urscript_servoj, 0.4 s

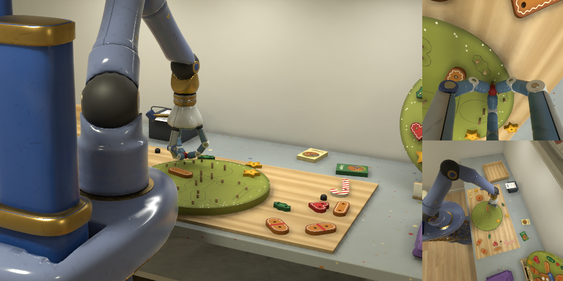R joints -27 47 -22 98 25 40 2, 540 92 47, 0 0 -100, 99 -17 0, 13, tips 0 -14 132, 12 7 132, -13 7 132. Torso joints 540. Base. Camera -1008 -715 650, 86 41 -30, 43 -90 2
servoj([-0.4670, 0.8175, -0.3771, 1.7113, 0.4344, 0.6922, 0.0301])
rq_move(232)
set_thumb([0.000, -0.014, 0.132])
set_index([0.012, 0.007, 0.132])
set_middle([-0.013, 0.007, 0.132])
set_torso([0.540])
set_base([0.000, 0.000, 0.0000])

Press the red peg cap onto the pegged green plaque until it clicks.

servoj([-0.4663, 0.8243, -0.3748, 1.7093, 0.4346, 0.6903, 0.0285])
rq_move(255)
set_thumb([0.000, -0.013, 0.131])
set_index([0.010, 0.006, 0.131])
set_middle([-0.010, 0.006, 0.131])
